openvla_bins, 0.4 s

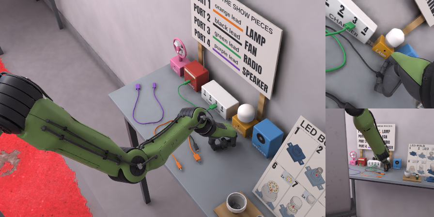R 212 136 1384, 15 77 62, 92 -34 20, 5, tips 18 32 106, 19 60 107, 6 44 69, -10 41 61. Base. Camera 1127, -8 -67 -74

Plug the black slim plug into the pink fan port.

136 138 115 122 133 129 0 128 128 128 128 128 128 128 128 125 128 129 126 128 128 128
